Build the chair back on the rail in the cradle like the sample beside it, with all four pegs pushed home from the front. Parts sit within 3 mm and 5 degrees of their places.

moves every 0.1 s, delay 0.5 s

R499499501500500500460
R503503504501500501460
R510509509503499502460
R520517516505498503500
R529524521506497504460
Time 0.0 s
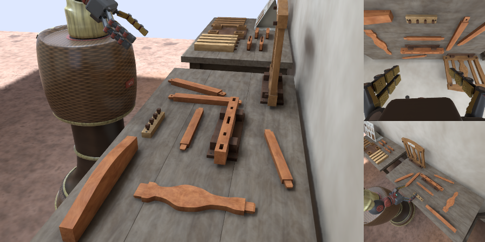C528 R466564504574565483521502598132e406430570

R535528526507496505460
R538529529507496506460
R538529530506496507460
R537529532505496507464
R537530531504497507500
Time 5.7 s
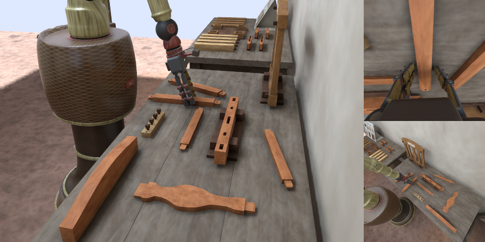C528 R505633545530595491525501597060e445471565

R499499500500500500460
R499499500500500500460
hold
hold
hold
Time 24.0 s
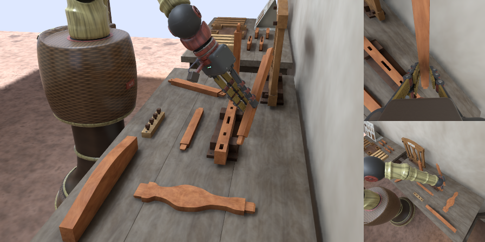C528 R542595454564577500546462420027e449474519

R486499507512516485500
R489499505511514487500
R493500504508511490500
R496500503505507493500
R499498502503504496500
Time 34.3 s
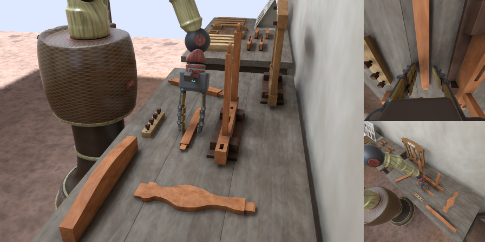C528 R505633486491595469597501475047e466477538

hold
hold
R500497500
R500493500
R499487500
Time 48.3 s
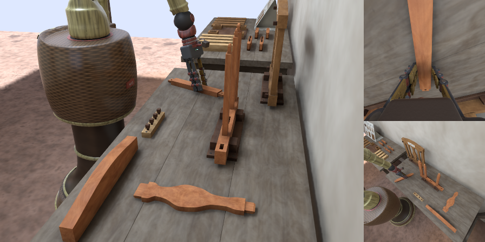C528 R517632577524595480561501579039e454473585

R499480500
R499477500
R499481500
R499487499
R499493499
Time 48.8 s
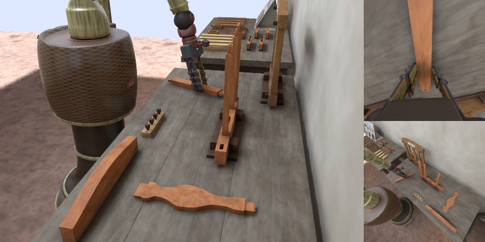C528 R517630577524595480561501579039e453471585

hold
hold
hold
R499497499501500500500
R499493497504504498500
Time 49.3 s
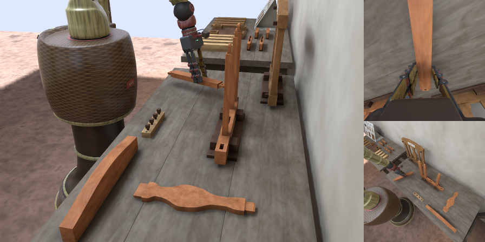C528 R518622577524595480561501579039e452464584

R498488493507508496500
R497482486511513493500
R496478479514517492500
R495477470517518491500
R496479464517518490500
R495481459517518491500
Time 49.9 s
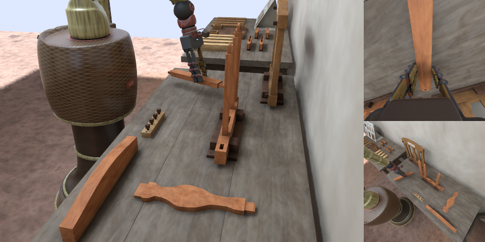C528 R518621576525595483564496576039e450462582

R494481457517518491500
R494482455517518491500
R493482453516517491500
R492481452516517491500
R493482451516517491500
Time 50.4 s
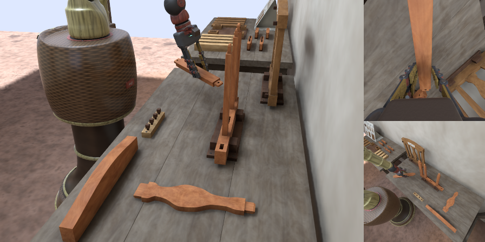C528 R516611564537593499580469551039e447452571

R493483451516517491500
R493483450516517492500
R493482450516518492500
R493481450516518491500
R494481450516518491500
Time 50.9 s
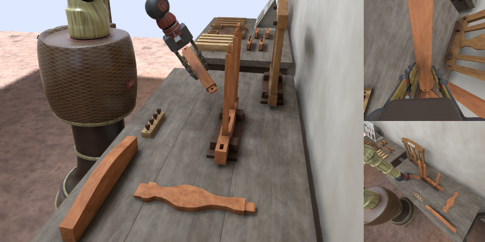C528 R514602539554583513583445510039e449445548

R494482450516518492500
R494482450516518492500
R495481451516518491500
R496481452516518491500
R497482452516519492500
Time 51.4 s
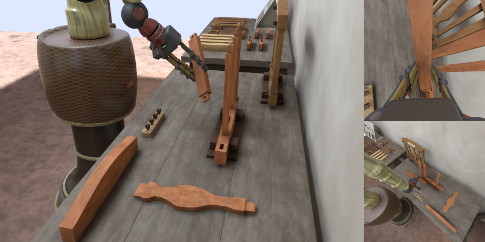C528 R511593512571569517569437465039e441446528

R498484452517519492500
R500487452518519491500
R503491453518520491500
R506496455518520491500
R511505460517519492500
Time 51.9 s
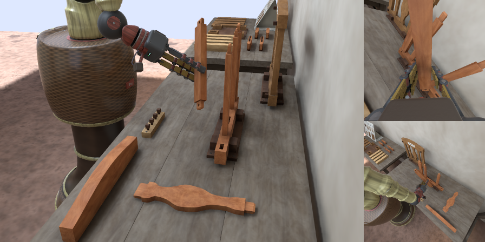C528 R508583482586551509539448424039e432451512

R515514465516518492500
R518519473514515493500
R518522481511512495500
R514519489507509497500
R510514496504505499500
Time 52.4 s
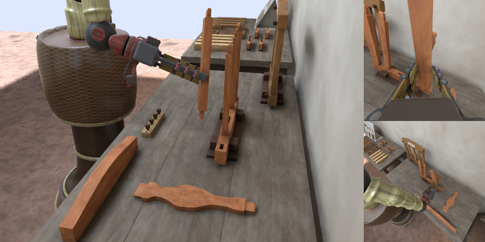C528 R510579456593537492501476403039e432460502

R506509500502503500500
R504506501501502500500
R503503501501501499500
R502501501
hold
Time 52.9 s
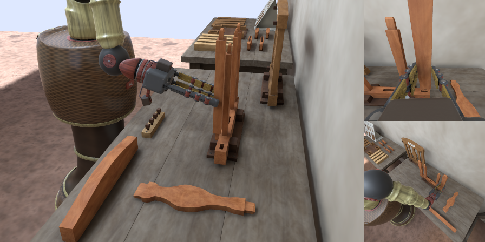C528 R519590444592531478478498402039e440471496

hold
hold
hold
hold
R500498502
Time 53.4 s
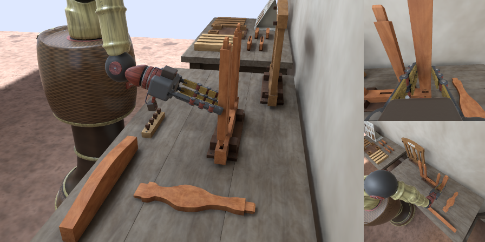C528 R521593443592531477476501403039e441474495

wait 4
R499500502
R500502502
R500502502
R500502502
R499503502
R499503501
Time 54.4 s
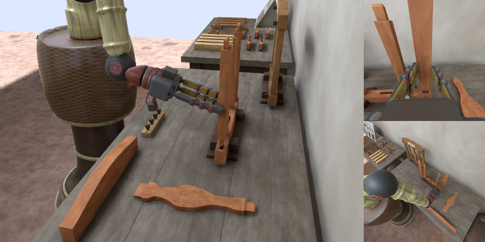C528 R521593444592531477476500403039e441474495

R499503501
R499503501
R500504501
R500504501
R499503502
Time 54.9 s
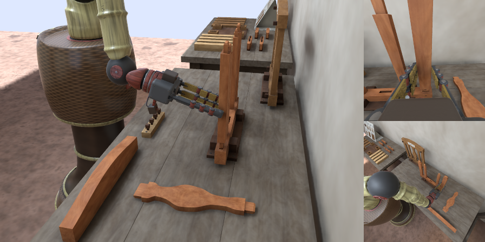C528 R521596444592531477476500403039e442476494

R499503502
R499504501
R500504501
R500503501
R499502502
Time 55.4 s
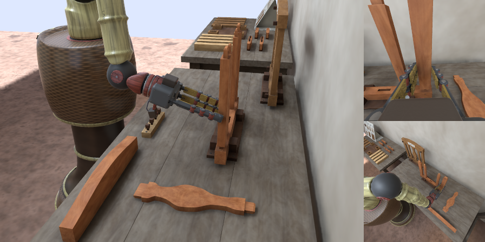C528 R521599444592532477476500403039e443478493

R499501502
R500498501
hold
hold
hold
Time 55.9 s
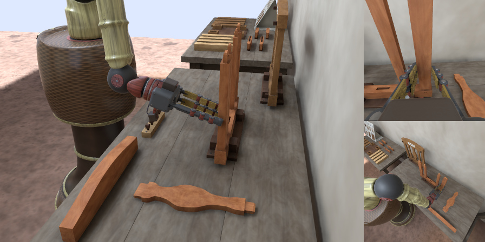C528 R521602444592531477476501403039e443481492

hold
hold
R499498502500500500515
hold
hold
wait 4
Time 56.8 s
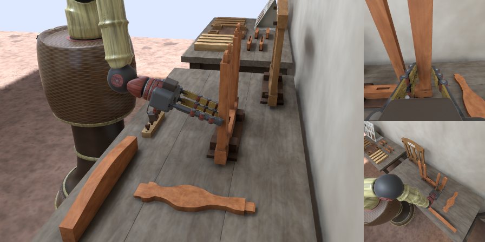C528 R521602444592532477476501403039e443481492

hold
hold
R495497502
R488494504
R481491506
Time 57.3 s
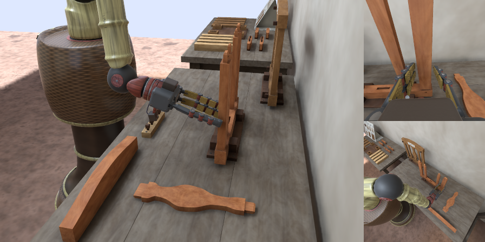C528 R521602444592532477476501403054e443481492

R475489507
R473490508
R474490508
R479491507
R485493504
R492496503
hold
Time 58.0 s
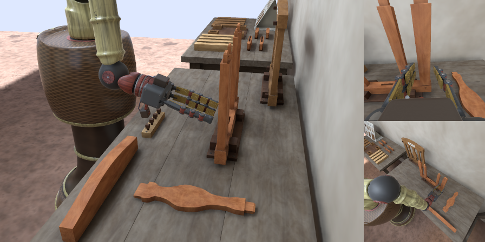C528 R514599446592532477476501403054e438477492

hold
hold
B499497500
B498489500
B497480500
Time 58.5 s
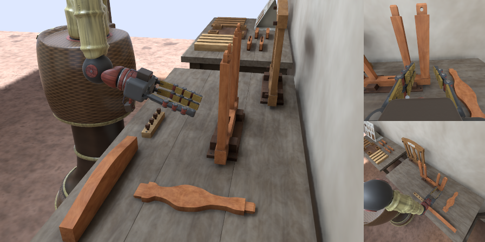C528 R504596448592532477476501403054e431473493

B495472500
B493465500
B492458500
B491453501
B491449501
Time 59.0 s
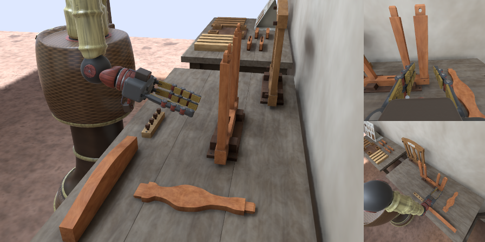C528 R502596446592532477476500403054e430473491

B490447500
B490446500
B490447500
B491450500
B492454500
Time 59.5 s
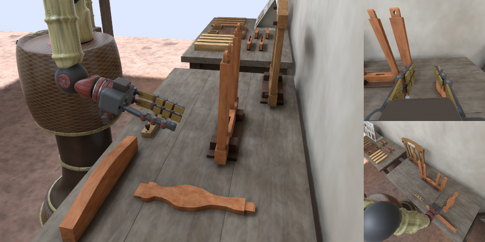C528 R490596428592532477476501403054e419473474

B493460500
B493467500
B495474500
B497482500
B498491500
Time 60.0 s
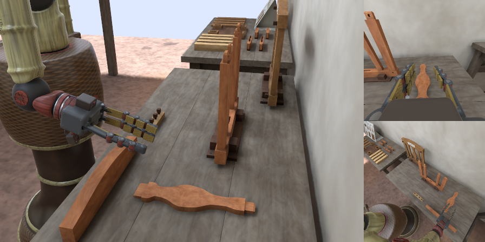C528 R473596402592532477476501403054e401473446

hold
hold
hold
hold
R501499499499500505540
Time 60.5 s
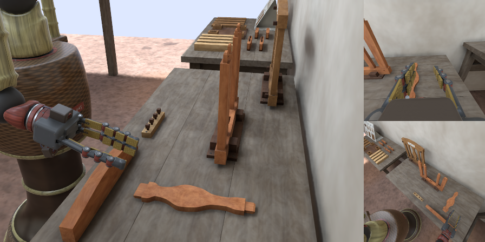C528 R466596391592532478476501403054e394473436

R505498499498500511540
R511497497495501517540
R515499496493500522540
R519499493492500525540
R522500491491500526540
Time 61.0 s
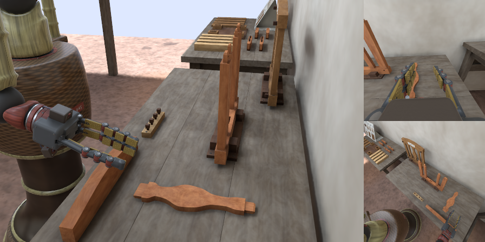C528 R466596391592532477476500403054e394473436

R523501490491500526537
R523503491491501526500
R523504493493502526500
R522508496495503525500
R521512499498505524500
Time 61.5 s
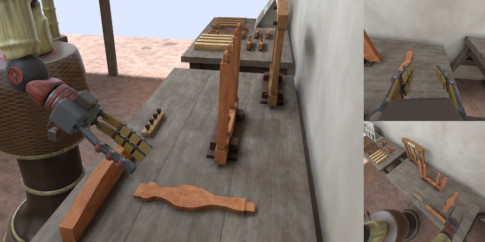C528 R476597388572563471481478404073e404459450

R519515503500507524500
R518519507504509523500
R516521512507510521500
R515524518511511519500
R515524522514512518500
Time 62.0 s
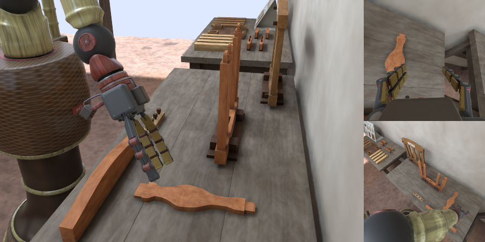C528 R487601384540583461492461408102e417458458

R515523525516512516500
R514522526517511515500
R511519523517509512500
R508516519515507510500
R504512512511505508500
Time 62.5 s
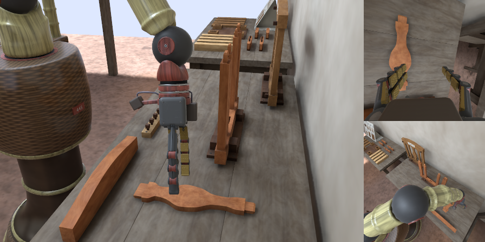C528 R496612389497595470490470405102e438470459

R501508508508503506500
R499504504505502503500
R498502503
R498500501501501500500
hold
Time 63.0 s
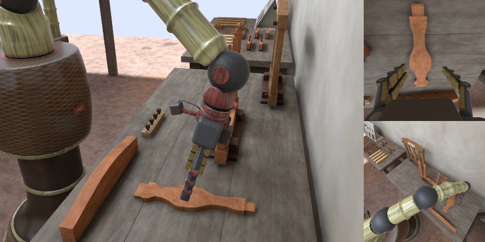C528 R503623401471596501478495403102e452497455

R499499501
hold
hold
hold
hold
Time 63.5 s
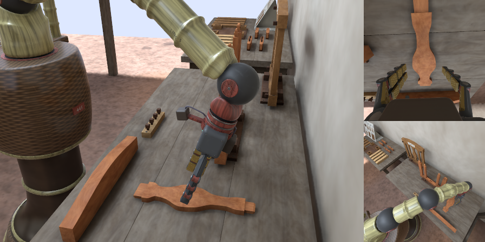C528 R503626402466594509476500403102e454508453

hold
R498498500
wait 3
R498501503500500501500
R497504504
R496509504
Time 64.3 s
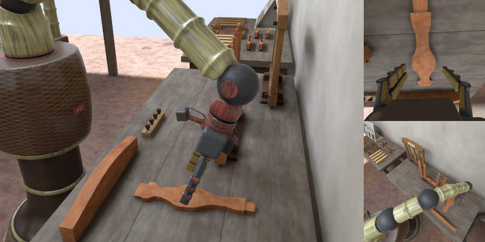C528 R503626402467594509476500403102e454508453

R495511504
R494511503
R495509502
R496506502
R497503502
hold
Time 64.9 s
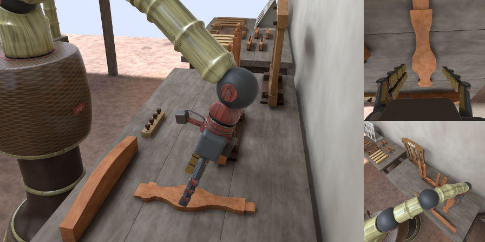C528 R502628403466593509476500403102e454509453

hold
R499498502500500500460
R499498502500500500460
R499498501500500500460
R499498501
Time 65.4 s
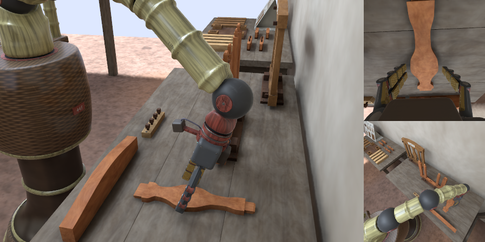C528 R500633403466593509476500403102e454511453

R499498501500500500460
R499498502500500500460
R499498501499500500460
R499498501499500500490
R499498501500500500490
R499498501500500500490
